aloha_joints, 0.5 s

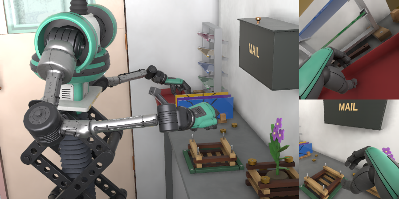R joints -5 52 14 101 117 -59 -34, 454 -297 212, 7 70 -71, 84 34 43, 32, tips 15 23 125, 24 71 126, 6 70 125, -10 40 66, -22 39 59. L joints -8 21 44 87 66 -45 -50, 403 583 29, 37 6 -93, -92 -14 -37, 28, tips 15 -25 125, 24 -69 125, 6 -69 125, -10 -40 66, -21 -39 60. Torso joints 273. Base. Camera 402 -1432 641, -8 95 -29, 100 8 -4
[-0.146, 0.372, 0.761, 1.516, 1.154, -0.785, -0.881, 0.30, 0.015, -0.025, 0.125, 0.024, -0.069, 0.125, 0.006, -0.069, 0.125, -0.010, -0.040, 0.066, -0.021, -0.039, 0.060, -0.091, 0.907, 0.240, 1.756, 2.049, -1.023, -0.586, 0.34, 0.015, 0.023, 0.125, 0.024, 0.071, 0.126, 0.006, 0.070, 0.125, -0.010, 0.040, 0.066, -0.022, 0.039, 0.059, 0.273, 0.000, 0.000, 0.000]

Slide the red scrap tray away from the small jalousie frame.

[-0.168, 0.362, 0.774, 1.534, 1.166, -0.789, -0.887, 0.29, 0.015, -0.025, 0.125, 0.024, -0.068, 0.126, 0.006, -0.068, 0.126, -0.010, -0.040, 0.065, -0.021, -0.039, 0.059, -0.091, 0.907, 0.240, 1.756, 2.049, -1.023, -0.586, 0.34, 0.015, 0.023, 0.125, 0.024, 0.071, 0.126, 0.006, 0.070, 0.125, -0.010, 0.040, 0.065, -0.021, 0.039, 0.059, 0.273, 0.000, 0.000, 0.000]
